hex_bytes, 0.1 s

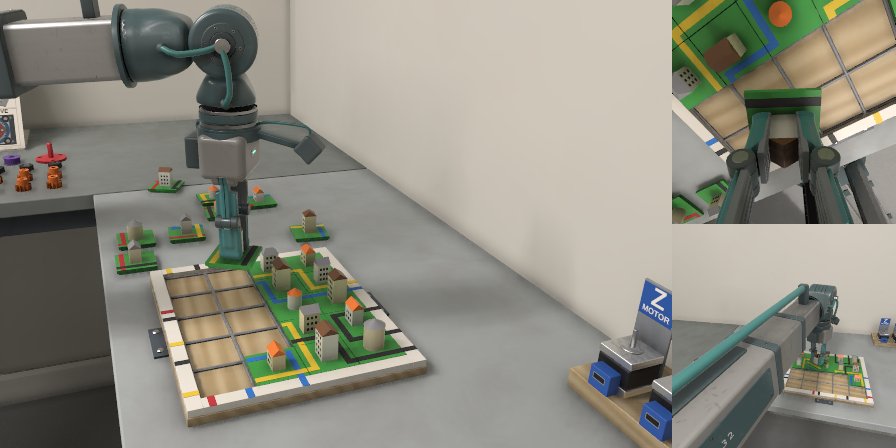R -113 304 687, 0 100 1, -14 1 -99, 17. Base. Camera 404, 1 38 93, 100 -2 0

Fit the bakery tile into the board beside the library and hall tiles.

88985B8018028029E2FEB800800800
